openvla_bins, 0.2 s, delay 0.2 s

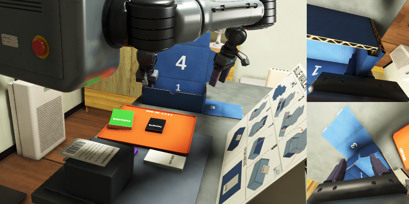R 276 -90 1157, -22 83 51, -67 25 -70, 71. L -25 -51 1287, 4 70 72, -97 -15 20, 15. Base. Camera 1403, 7 -92 -38

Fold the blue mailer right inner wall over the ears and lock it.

147 135 124 127 153 157 192 127 127 129 126 135 122 26 128 128 128
